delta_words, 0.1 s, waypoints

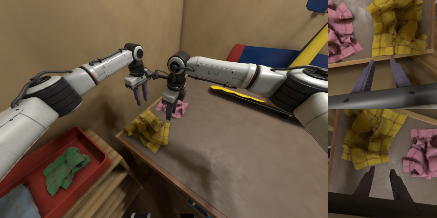R 34 402 365, -6 100 4, 47 -1 88, 41. L -121 407 471, 0 100 0, -58 0 -81, 42. Base. Head 0 45. Camera 1305, 0 71 71, 100 0 0

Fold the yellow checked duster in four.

R left 6 down 47 away 3 tipnear 1 ccw 15 tipright 2 close 3 L right 6 down 44 away 5 ccw 1 close 3 B500500500 E501500
